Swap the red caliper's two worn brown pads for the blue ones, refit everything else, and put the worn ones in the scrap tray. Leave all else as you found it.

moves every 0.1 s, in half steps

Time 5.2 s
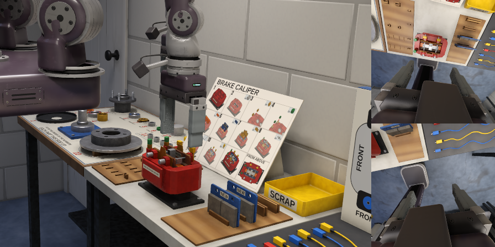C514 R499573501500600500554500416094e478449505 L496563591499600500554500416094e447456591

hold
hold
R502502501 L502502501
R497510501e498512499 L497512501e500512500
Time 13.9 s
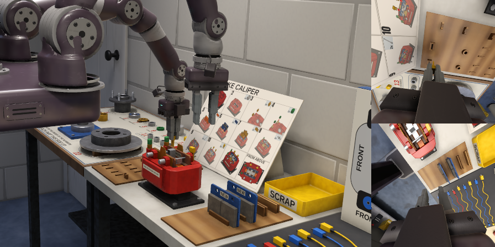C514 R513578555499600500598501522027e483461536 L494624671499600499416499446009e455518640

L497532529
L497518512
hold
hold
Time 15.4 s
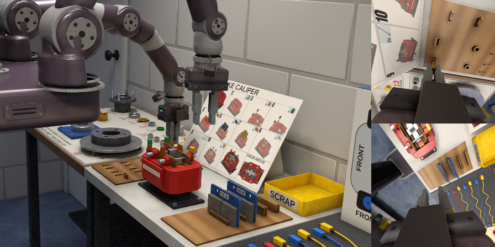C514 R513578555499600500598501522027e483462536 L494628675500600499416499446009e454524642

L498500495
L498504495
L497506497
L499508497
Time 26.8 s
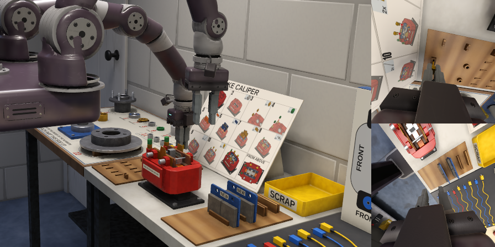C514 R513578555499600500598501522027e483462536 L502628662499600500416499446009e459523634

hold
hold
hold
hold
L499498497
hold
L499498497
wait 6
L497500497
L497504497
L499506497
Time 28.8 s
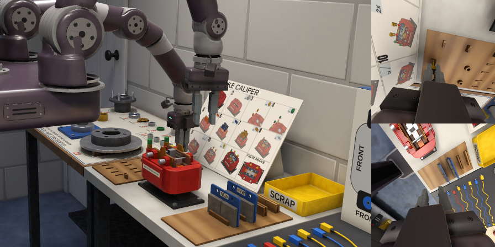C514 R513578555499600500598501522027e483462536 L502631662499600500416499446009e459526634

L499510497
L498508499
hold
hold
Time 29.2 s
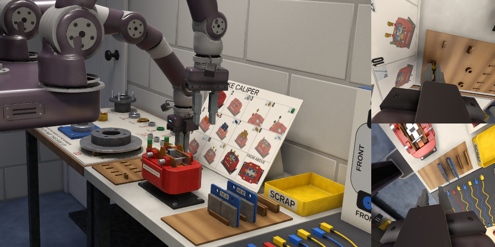C514 R513578555499600500598501522027e483462536 L502633662499600500416499446009e459528634

hold
L498498499500500500519
hold
hold
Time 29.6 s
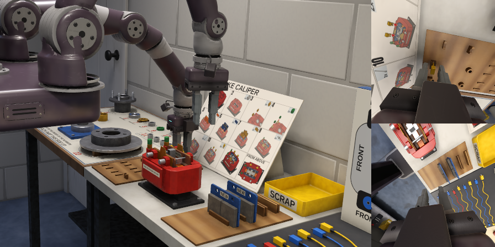C514 R513578555499600500598501522027e483462536 L502633662499600500416499446028e459528634

hold
L499494497
L497480497
L497462492500496500500
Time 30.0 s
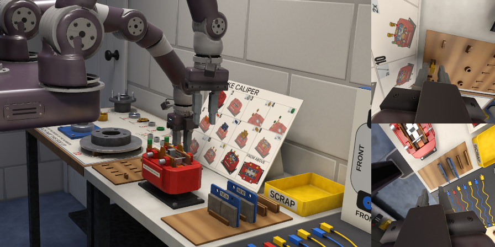C514 R513578555499600500598501522027e483462536 L502631662499600500416499446028e459527634

L491448479500486500500
L485442464500478500500
L480444449500470500500
L479448444500464500500
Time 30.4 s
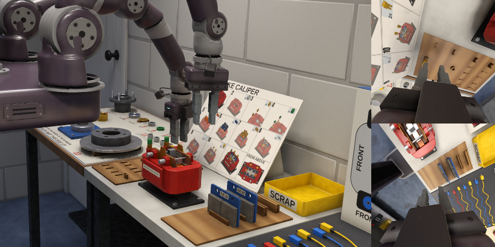C514 R513578555499600500598501522027e483462536 L499620654500600501427500432028e459511631

L478454442498462499500
L478458443497462501500
L478460443499462502500
L478460443499464502500
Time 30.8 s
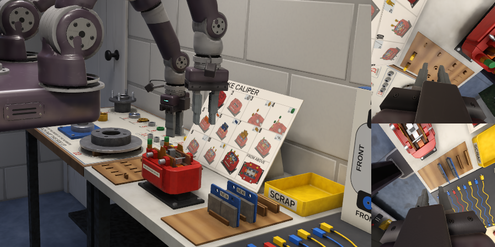C514 R513578555499600499598501522027e483462536 L495611642500600501448500414028e459498625

L480460442498464499500
L478462443498462499500
L478462443499462502500
L478464443499462502500
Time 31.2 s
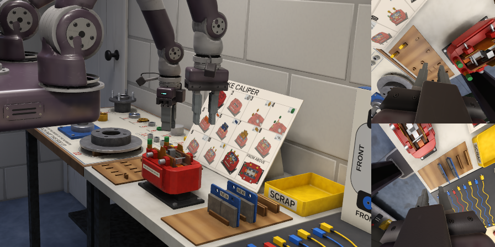C514 R513578555499600500598501522027e483462536 L491603631500600501473501404028e456487617

L480466442498462499500
L478470442498462499500
Re500500500 L478474442499462502500e496466466
L478480443499464502500
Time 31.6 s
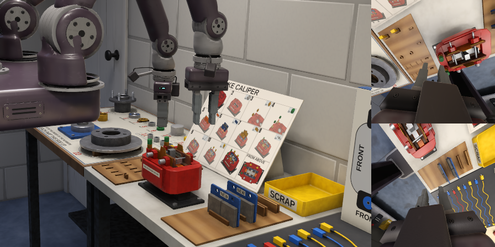C514 R513578555499600500598501522027e483462536 L486597619500600501500501400028e454479610

L478486443498464499500
L478492442498462499500
L478498442497462501500
L479506444497464501500
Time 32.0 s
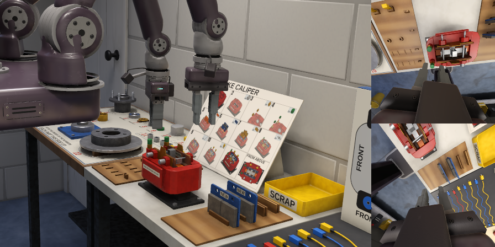C514 R513578555499600500598501522027e483462536 L482596607499600500527500404028e453475602

L479514444500464500500
L479522446500464500500
L480534453498468499500
L485542462498476499500
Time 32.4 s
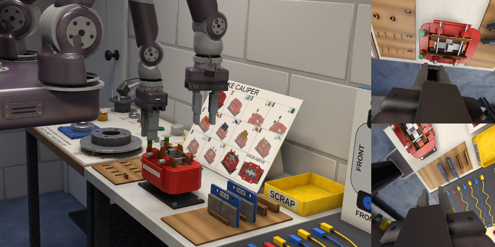C514 R513578555499600500598501522027e483462536 L478602596499600500550500413028e455477595

L490542477500486500500
L496534490500494500500
L494518498
hold
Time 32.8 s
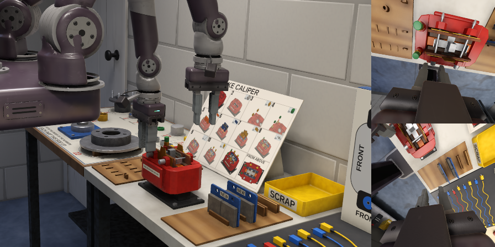C514 R514578555499600500598501522027e483462536 L477608594499600500554501416028e459483593

L498498499
hold
hold
hold
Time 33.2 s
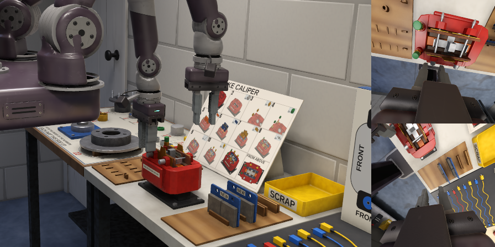C514 R514578555499600500598501522027e483462536 L478608594499600500554501416028e459483593

hold
hold
hold
hold
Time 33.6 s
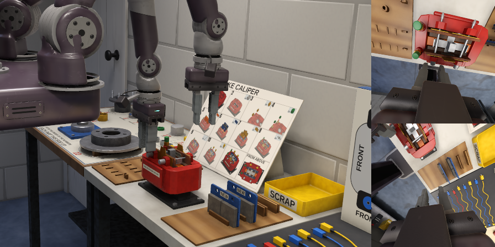C514 R514578555499600500598501522027e483462536 L478608594499600500554501416028e459483593

hold
hold
hold
hold
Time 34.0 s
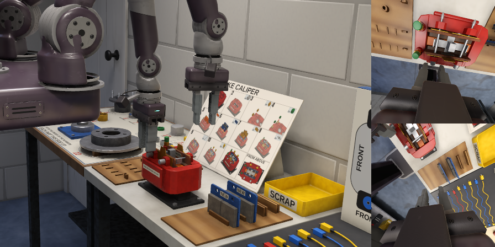C514 R514578555499600500598501522027e483462536 L478608594499600500554501416028e459483593

hold
hold
hold
hold
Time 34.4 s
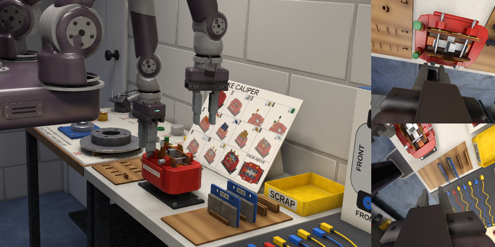C514 R514578555499600500598501522027e483462536 L478608594499600500554501416028e459483593

hold
hold
L497512501
L497526503
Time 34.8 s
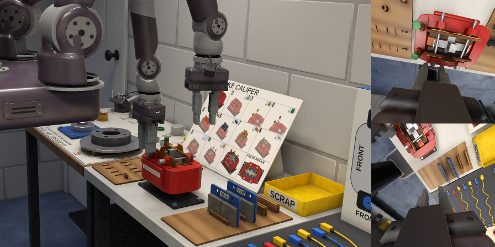C514 R513578555499600500598501522027e483462536 L478610594499600500554501416028e459484593

L497532503
L497528501
L497514501
hold
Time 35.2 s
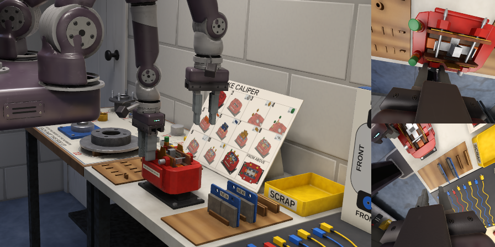C514 R514578555499600500598501522027e483462536 L477615594499600500554501416028e461489594

L498498499
hold
hold
hold
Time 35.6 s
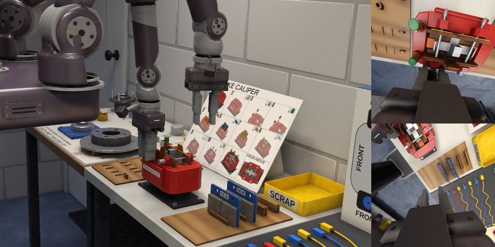C514 R514578555499600500598501522027e483462536 L477615594499600500554501416028e461489594

hold
hold
hold
hold
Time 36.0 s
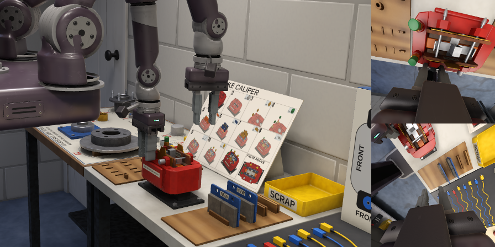C514 R514578555499600500598501522027e483462536 L477615594499600500554501416028e461489594

hold
L497498501498498499472
hold
hold
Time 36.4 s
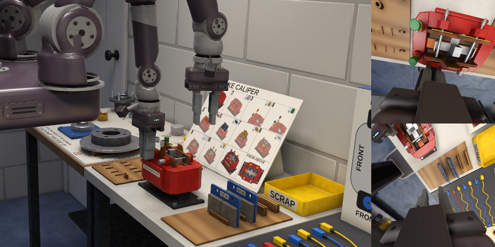C514 R514578555499600500598501522027e483462536 L477615594499600499554500416013e461489594

hold
L494500498
L483500489
L465498479
L448498468
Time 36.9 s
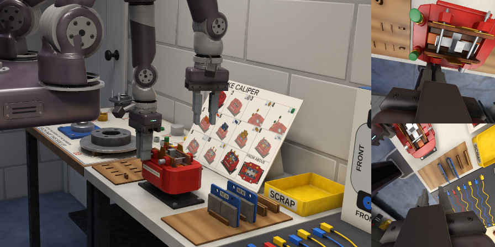C514 R514578555499600500598501522027e483462536 L474615592500600499554500416013e461488592

L438498462
L435498459
L437498459
L438498460
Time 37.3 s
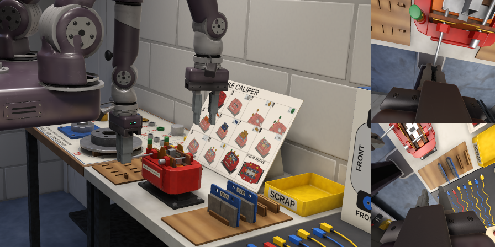C514 R513578555499600500598501522027e483462536 L461615584500600500554500416013e455488585

L444496467
L451494487
L456494513
L463490543
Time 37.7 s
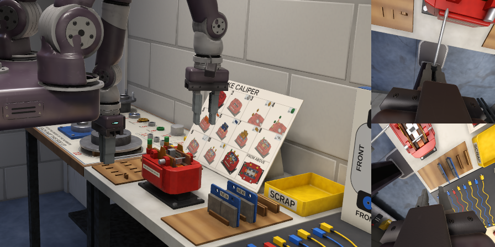C514 R514578555499600500598501522027e483462536 L451614581500600500554500416013e451487582

L471488566
L498490585
L525498594
L553504593
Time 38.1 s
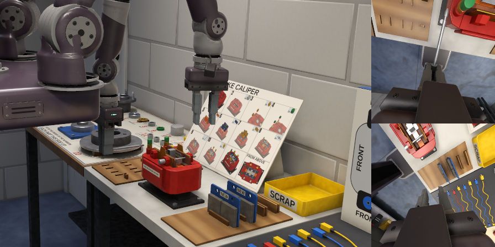C514 R513578555499600500598501522027e483462536 L450613598499600498554499416013e450485599

L570506589
L580508584
L584510581503500499500
L586510580
